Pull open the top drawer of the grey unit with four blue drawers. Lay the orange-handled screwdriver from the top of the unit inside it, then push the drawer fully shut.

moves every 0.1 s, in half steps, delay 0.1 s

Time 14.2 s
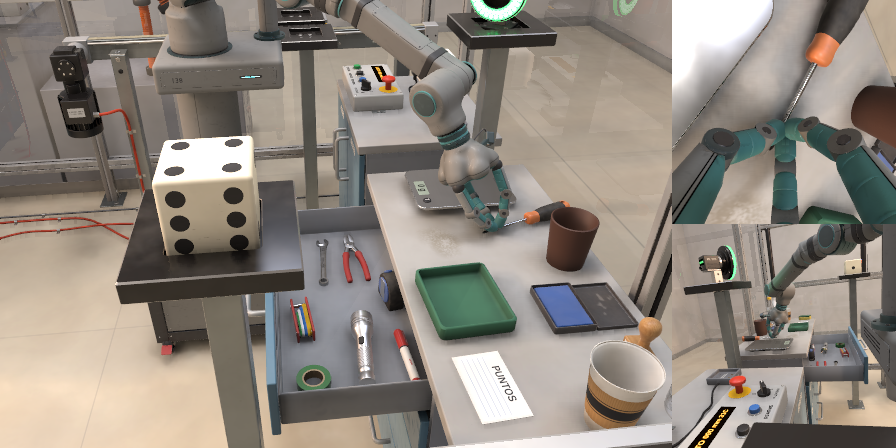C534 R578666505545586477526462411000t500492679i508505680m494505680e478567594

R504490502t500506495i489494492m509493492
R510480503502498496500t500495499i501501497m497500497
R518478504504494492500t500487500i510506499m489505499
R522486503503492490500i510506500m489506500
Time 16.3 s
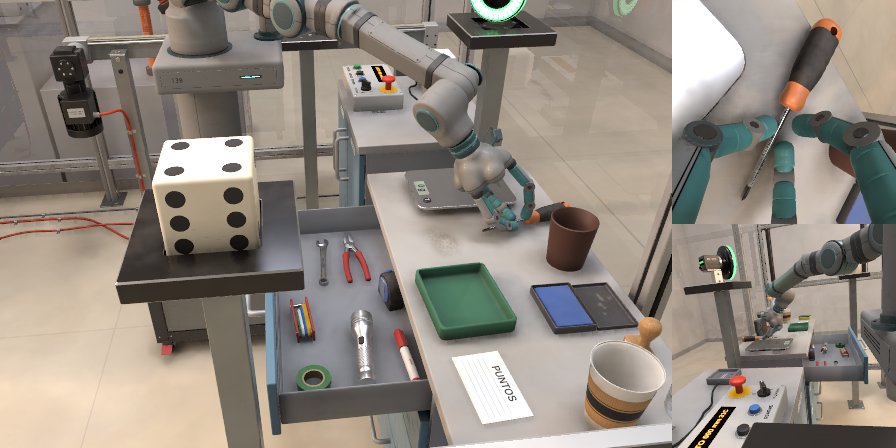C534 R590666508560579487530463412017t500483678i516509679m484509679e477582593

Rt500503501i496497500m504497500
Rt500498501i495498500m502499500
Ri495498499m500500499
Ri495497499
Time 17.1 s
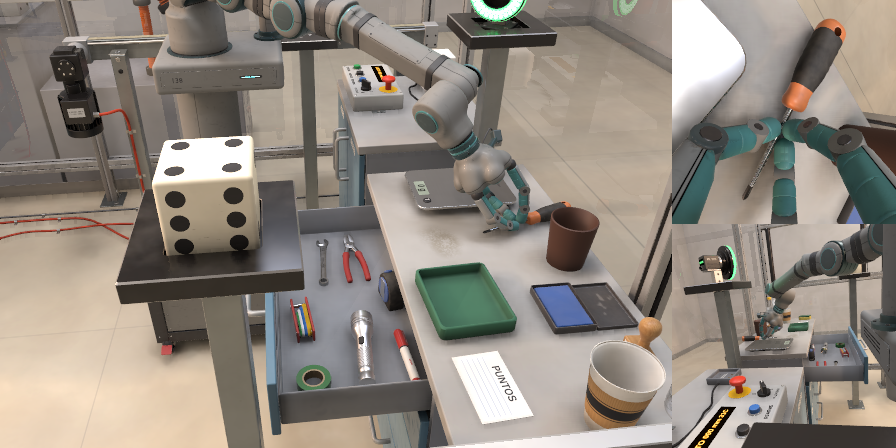C534 R590666508560579487529463412006t500486678i507505679m487508678e477583592

R493496498t500503499
R484492492500498500500
R470490488500496500500t500503498i496496497m504496497
R455496485501494502500
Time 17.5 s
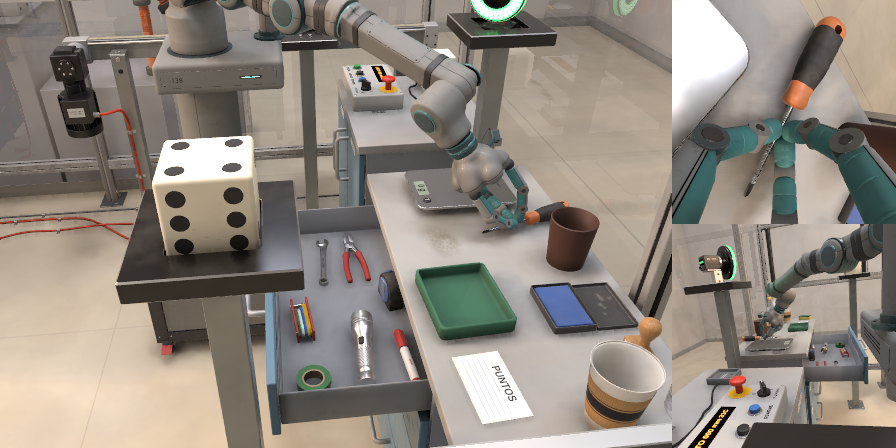C534 R587666507560579488530463412001t500488677i507504677m490506677e476578591

R440496479500490500500t500501500i497498499m502499499
R427498476500488500500t500501502i498500502m501500502
R422496473501488502500t500502502
R422498473501486502500t500504501m503499501
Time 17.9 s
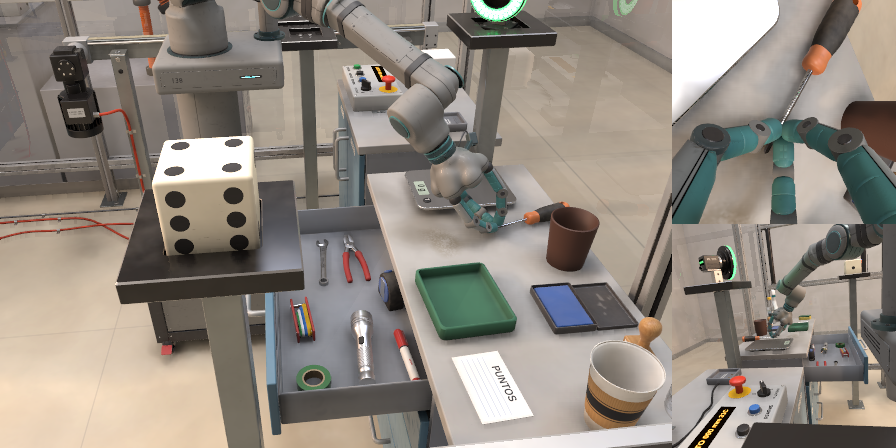C534 R575665503561579491536463414001t500488678i507504679m490505678e472570587

R420500474501482502500t500506499i498499499m505497499
R429500475501482502500t500504498i495497497m505497497
R459500487t500505497i494496496m507497496
hold
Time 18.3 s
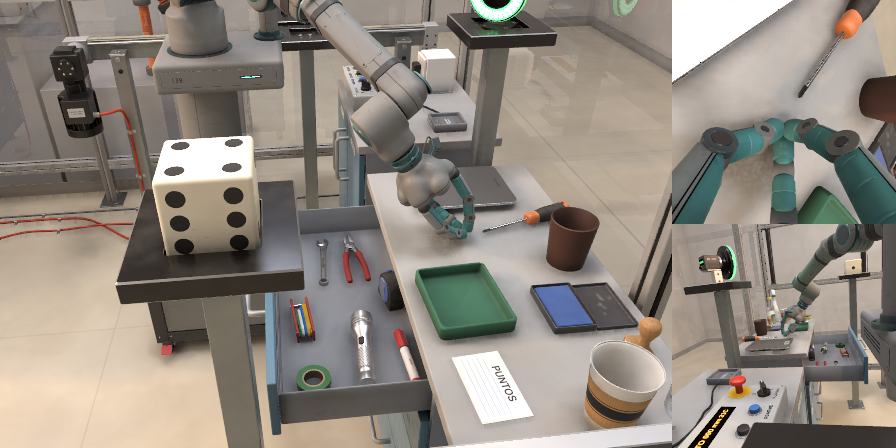C534 R559665498561579498546463419000t500490680i507505680m491505680e464566581

Rm506497497
hold
R504494502500502500500t500502498i496497497m504498497
R515486506500504497500t500491500i507504499m494504499
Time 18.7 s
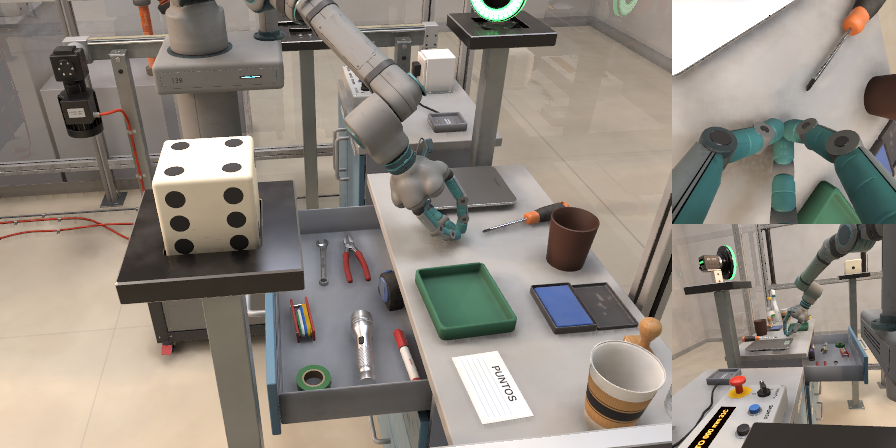C534 R557665497561580499547464419000t500490679i507505680m491505680e463565580

R527476509502508496500t500479500i521512500m482511500
R540472515502510496500t500476500i523513500m478513500
R549476517502512493500i518510500
R553486519502514493500
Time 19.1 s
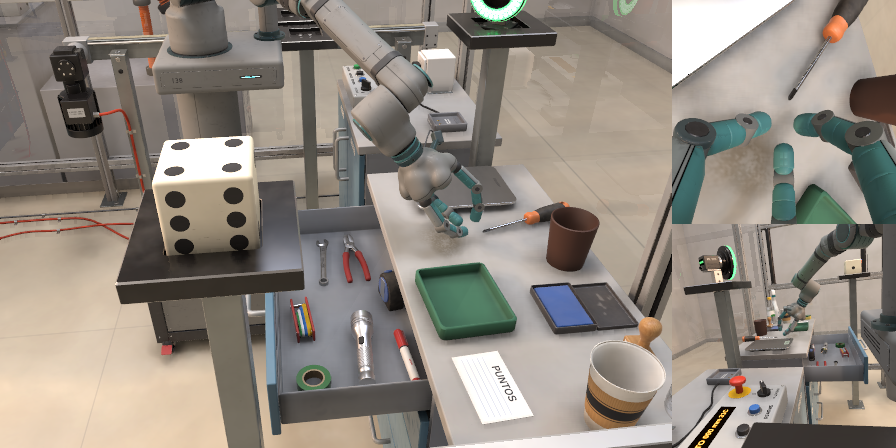C534 R563661499562578497542463417035t500471679i523513679m477513679e465563582

R556490519502514493500i504502500
R559492520503514490500t500499500
R556494516503514490500
R555494518504514492500
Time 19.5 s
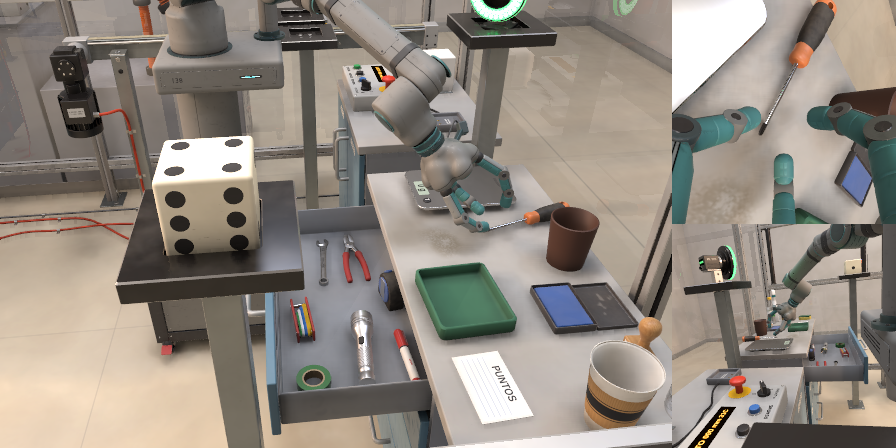C534 R575658503566574492530463412053t500464679i531518679m468518679e469563586

R556492519504512492500
R558492518503512490500
R558496518503512490500
R554498516503512490500
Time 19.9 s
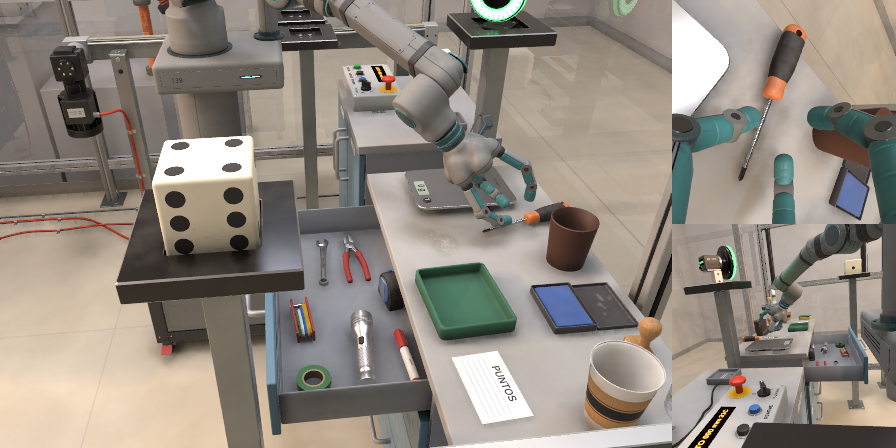C534 R588657507570571487520464409053t500463679i532518679m468518679e474567590

R548504515502510493500
R538512513501506494500
R529518510500504497500
R521520507
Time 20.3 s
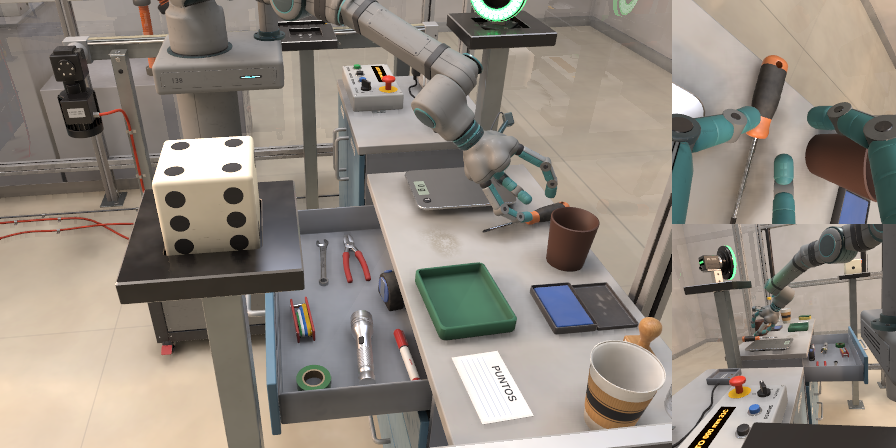C534 R599657510572567484511465407053t500463679i532518679m468518679e478575593

R517518505
R514518504
R511512504
hold
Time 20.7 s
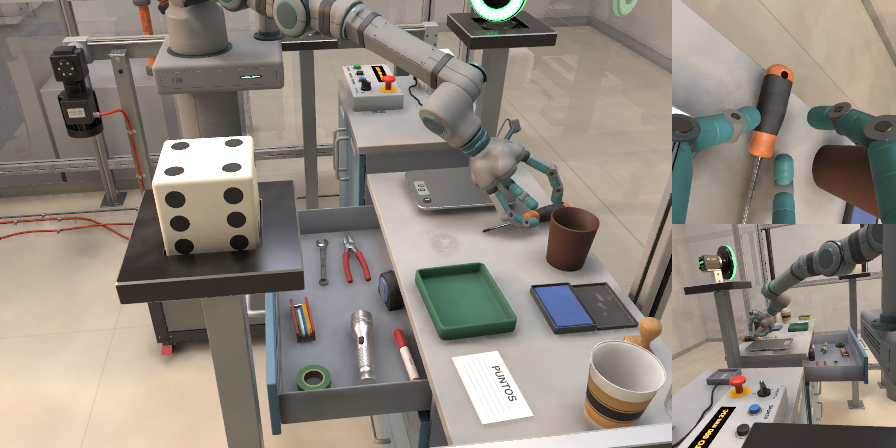C534 R603662511572567483510465407053t500463679i532518679m468518679e479586595

hold
hold
hold
R499502498t500505500i496497500m504498500
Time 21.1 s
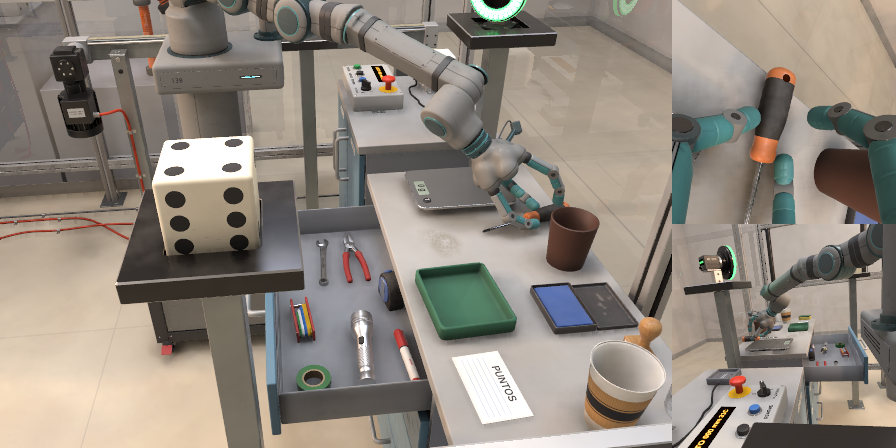C534 R603662512572567483510465407053t500463679i532518679m468518679e479586595

R499506498t500512500i489494500m510494500
R499508498t500512500i489494500m510494500
R499506498t500500499m504498500
Rt500506496i492495494m510494494
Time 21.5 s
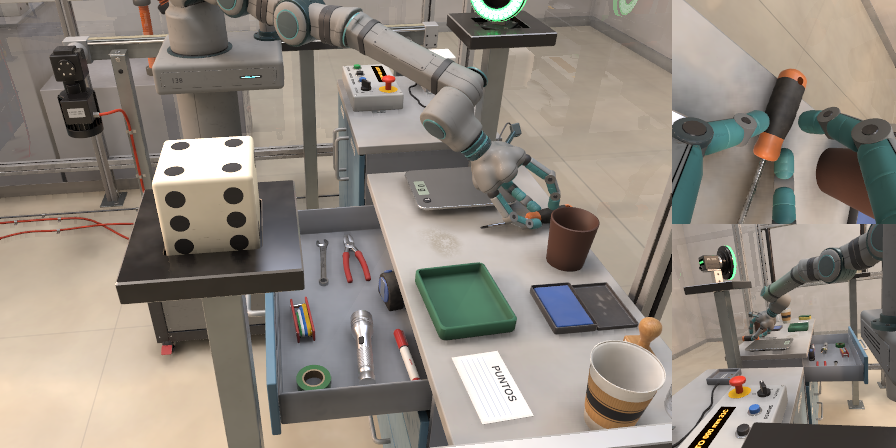C534 R603664511572567483510465407034t500474679i522513679m475514680e479588595

R500502500t500520491i478487486m524486486
Rt500525489i475486483m527484483
Rt500515494i489494494m514489492
Rt500513493i497498499m514486490
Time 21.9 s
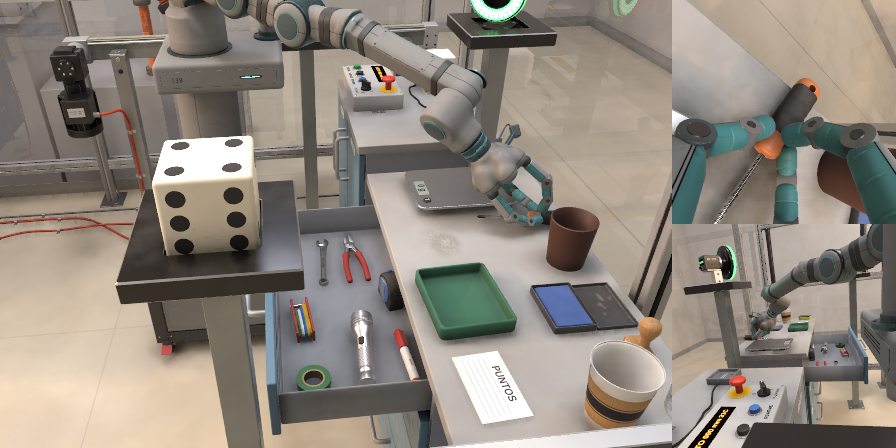C534 R603664511572567483510465407011t500480677i505503669m485513676e479589595

Rt500513493i501500502
Rm514485490
Rm513484489
hold
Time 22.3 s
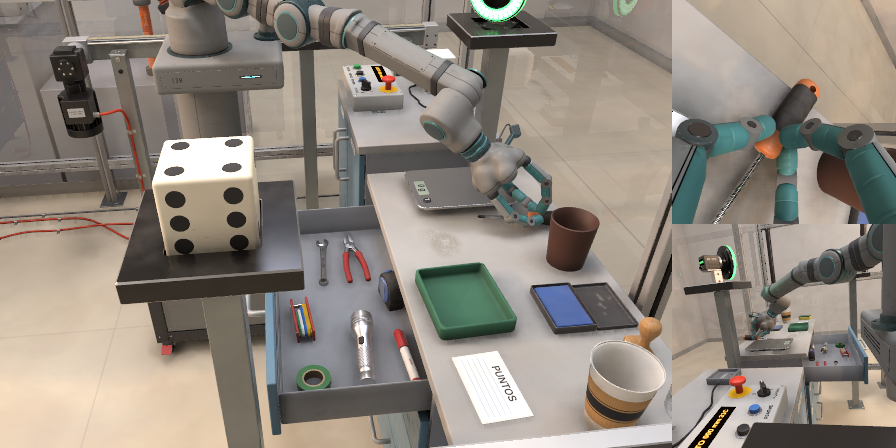C534 R603664511572567483510465407011t500480677i505503669m484513676e479589595

Rt500514493m513483489
R497500500
R489500499500496500500i502501502m513482489
R475500497500494500500
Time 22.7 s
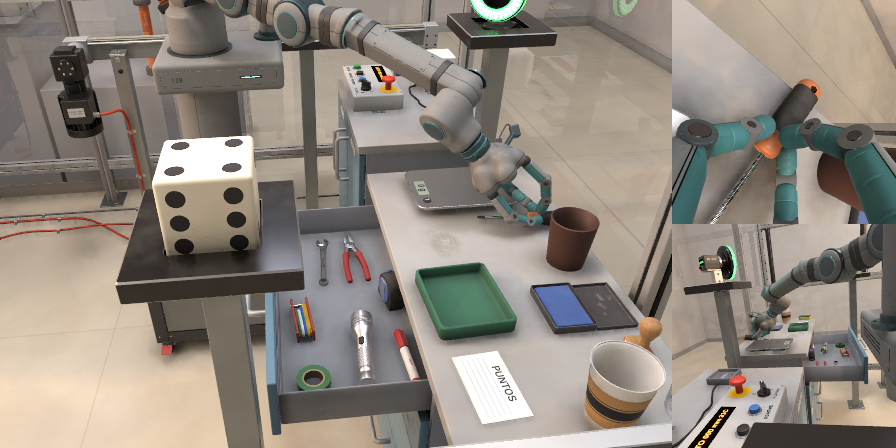C534 R602664511573567483511465407011t500480677i505503669m484512676e478587595

R461500493501492502500t499516491i500501501m514481487
R453500489501488502500t499518489i498500500m517479485
R444500484501484502500t499516491i501502502m514480487
R438500483500480503500t499515491i503503503m513480488
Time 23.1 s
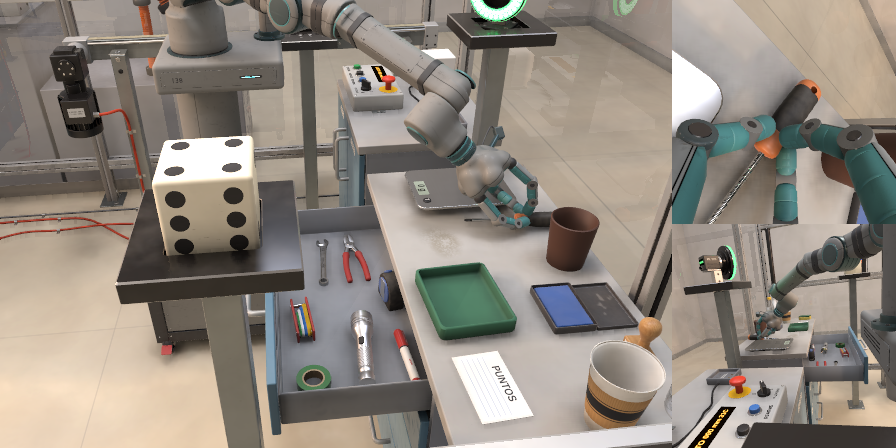C534 R592664509574567490519465408011t500480677i504503669m484512676e474578590

R434500481500480503500t499518489i501501501m516478485
R434500481501480502500t499520488i498500500m518477483
R435500483501480502500t499522486i496499498m521475479
R434500484501480502500t499522486i496499499
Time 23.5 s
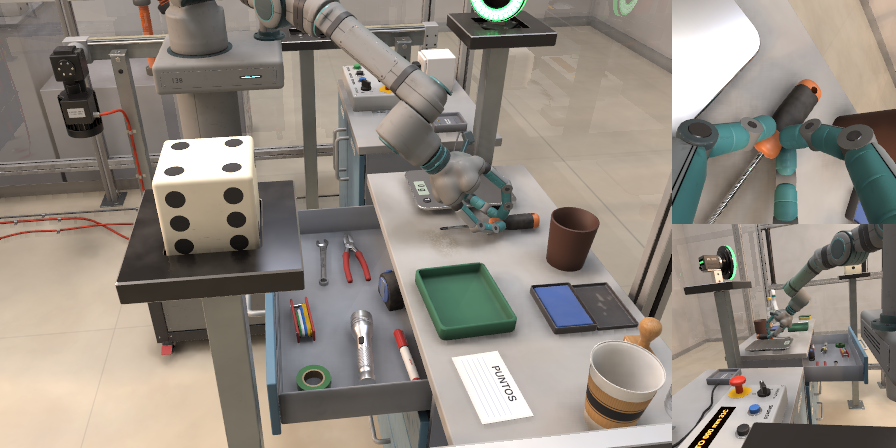C534 R578664506574567500532465412010t500480677i504503669m484512676e468575583

R432500485500480500500t499522486i497500499
R432500485500480500500t499522486m521474479
R433502487501482502500
R432502488500482503500t499522486i498500500
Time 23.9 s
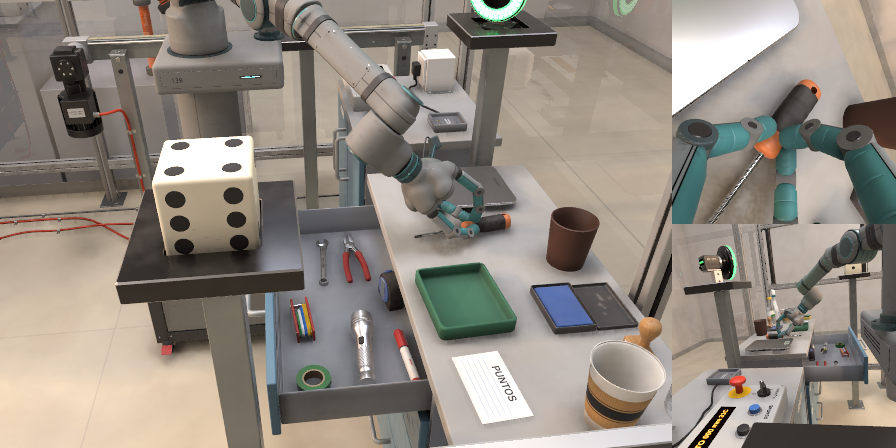C534 R565664503573567510543465417010t500481676i504503669m484512676e463575579

R429502490500480503500
R429500490501480502500t499523486i499501501m521473479
R429502490501480502500
R430502489500480500500t499523485i500502501
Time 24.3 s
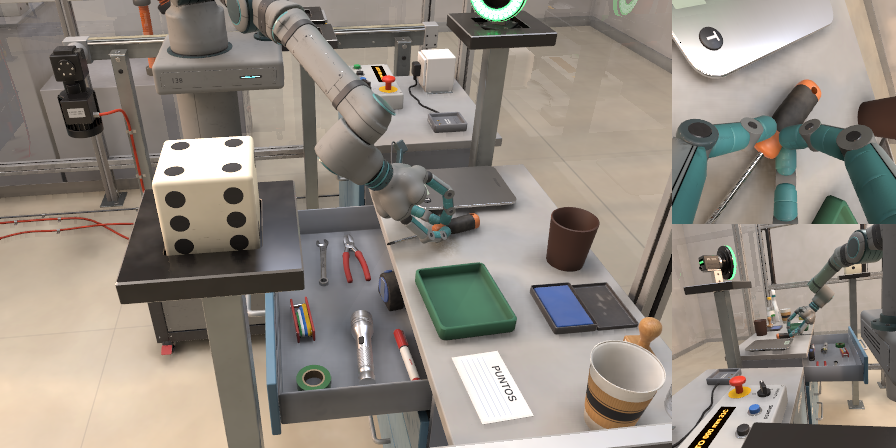C534 R548664501571568521556465425010t500481676i504503669m484512676e455576573

R437502491500482500500
R443502492500486500500t499523485i501502502m520473479
R458502495501490502500t499521487i504504504m517474482
R472500497501492502500t499522486i503503503
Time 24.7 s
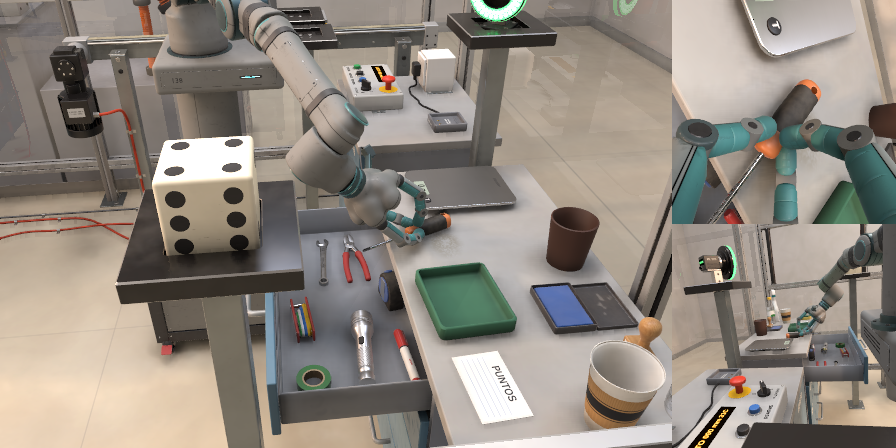C534 R537664500569567528563465431010t500481676i504504669m484512676e451578571

Rt499523485i502503503m519472480
Rt499523485m520472479
R500500500500500500500t498521487i504503504m516475483
Rt498516491i508506506m512480488
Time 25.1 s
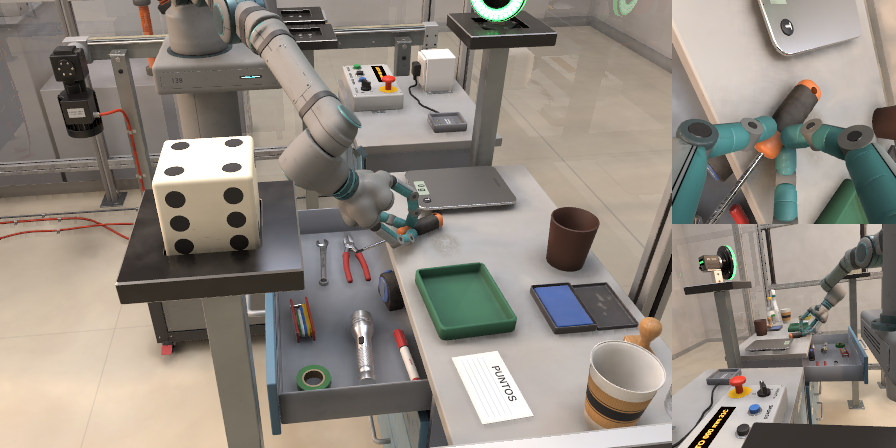C534 R534664499568567530565465433011t500481676i505505670m484512676e449579570

Rt499512493i506504504m512489492
Rt500504498i501500500m503494498
Rt500499500i496497496m499500500
Rt500497500i498498497m496500500
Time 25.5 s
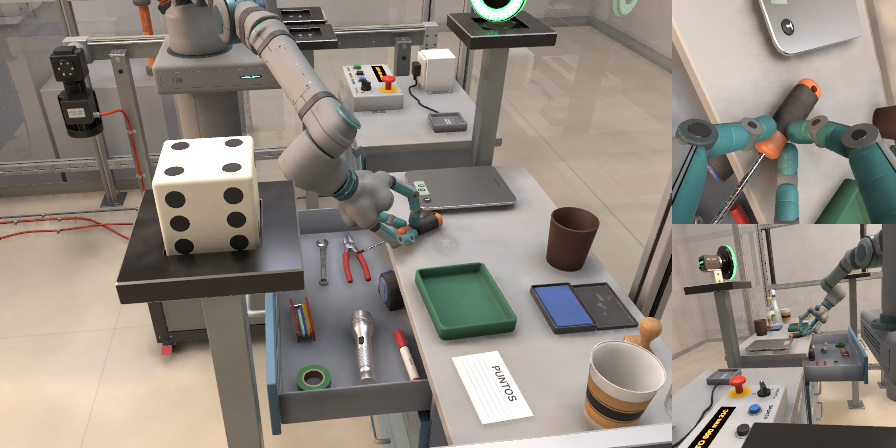C534 R534664499568567530565465433015t500480676i508507672m483514677e449580570

Rt500495500i502501499m495501500
Rt500480502i521511505m482507501
Rt500471501i528515506m474511501
Rt500481501i525513505m483508501
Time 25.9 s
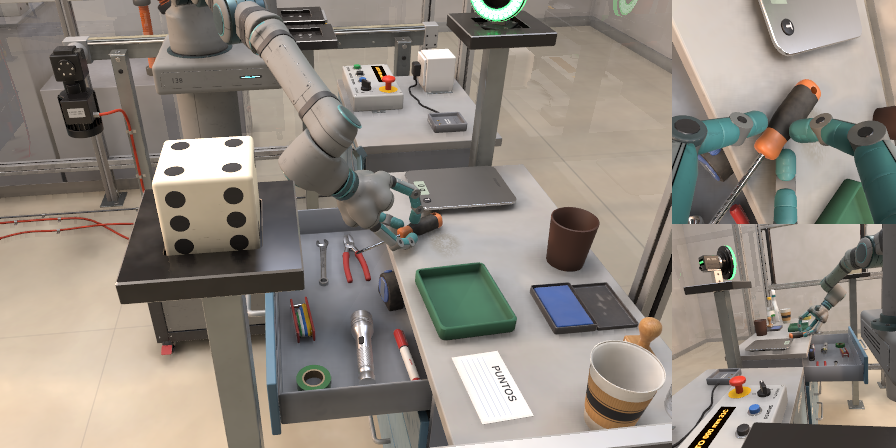C534 R534664499568567530565465433041t500466678i519512674m472518678e449580570

R500500500t500492501i515508503m493503501
Rt500497502m497500502
Ri504502501
R500504503t500496501m497500501
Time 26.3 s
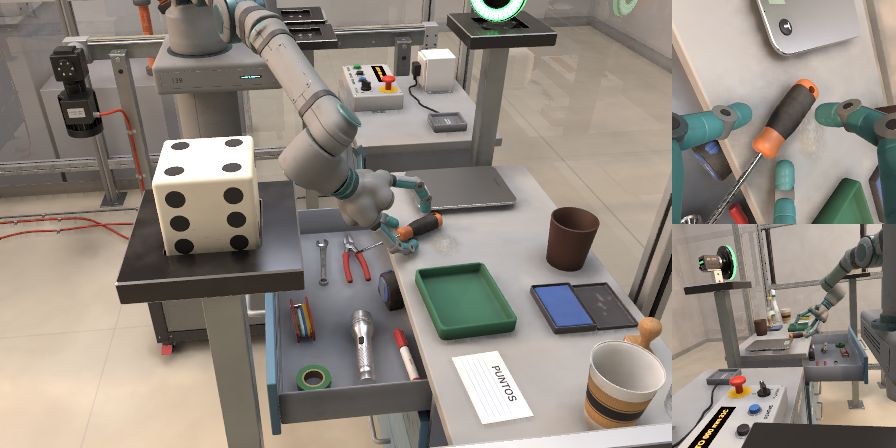C534 R534663499568567530565465433071t500455678i539523678m461523679e449579570

R500502503t500496502m496501501
R501498502
R501494502501500502500
R505482503499502508500m497500500
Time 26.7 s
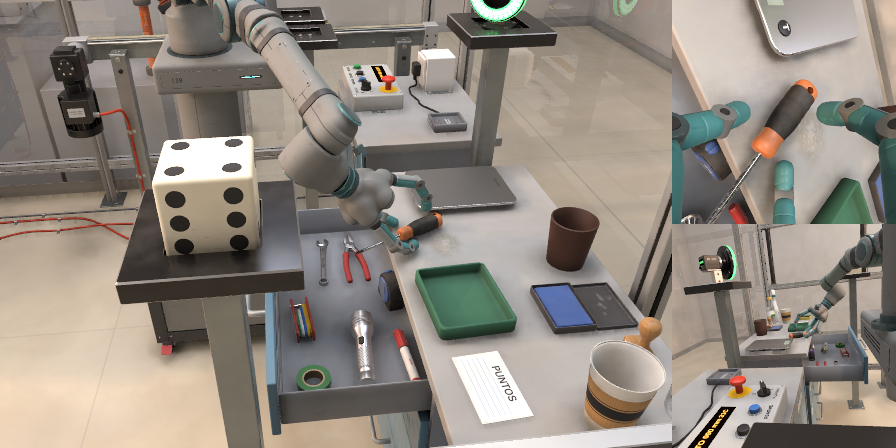C534 R534663499567567531565466432075t500451680i540523679m459524679e449579570

R512470506496506518500t500500499
R517470505492512529500t500502499m501500500
R519484508491516537500m502500500
R520490509490518542500
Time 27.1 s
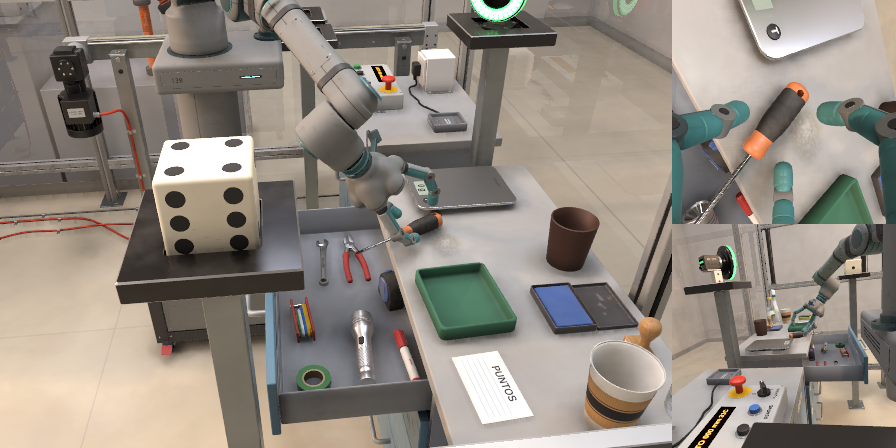C534 R537658500555580523565475428075t500453679i540523679m458524679e455566574

R520494509488518546500
R522496508486520544500
R523496510485522542500
R523498510482522542500
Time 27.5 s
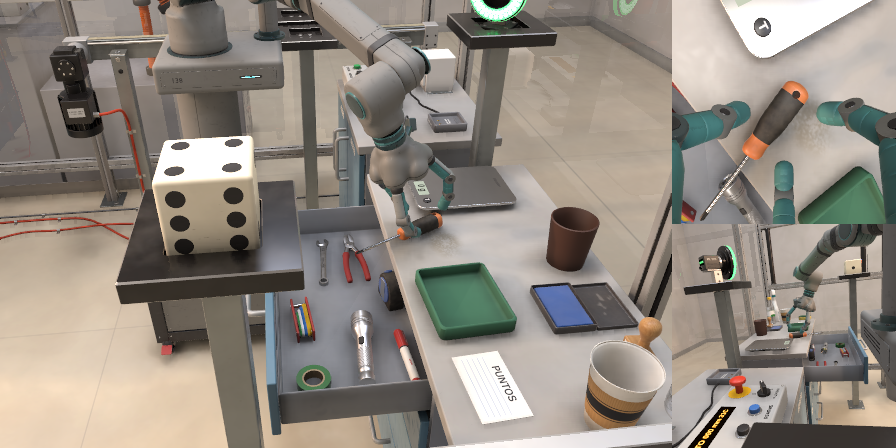C534 R540658501533594510561488421074t500453679i540523679m459524679e463561580

R522498508481520538500
R517498505484516528500
R511498504488512520500
R505498503493506511500
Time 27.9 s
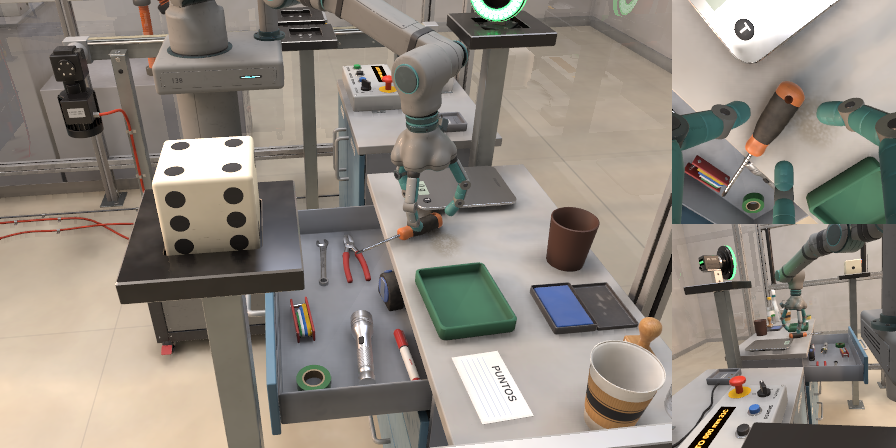C534 R544657502507600495551492415074t500453679i540523679m459524679e473567588

R501500502498502504500
hold
hold
R499512498498502501500
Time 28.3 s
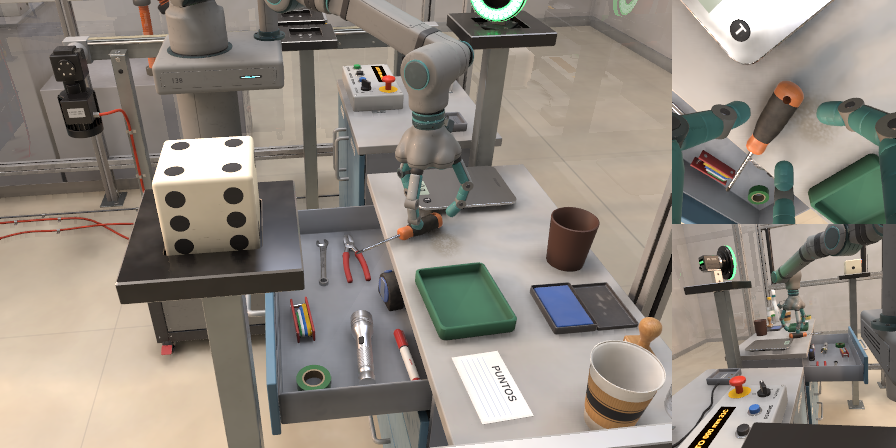C534 R544657503506600494551492414074t500453679i540523679m459524679e473568589

R496522498
R497532500
R500530497500500500500
R500530500
